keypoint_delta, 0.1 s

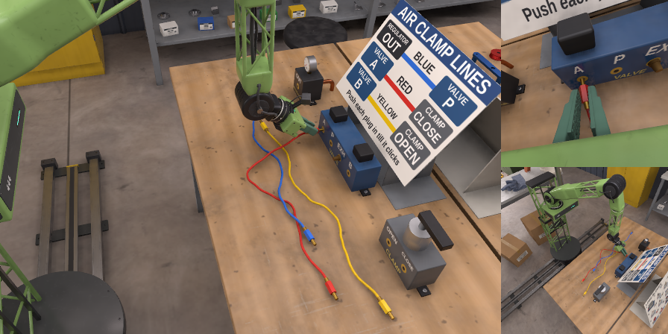R 191 842 939, 74 64 20, 26 0 -96, 14. Base. Camera 886, 0 73 68, 100 0 0

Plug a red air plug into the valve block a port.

R505500502504500486496500514
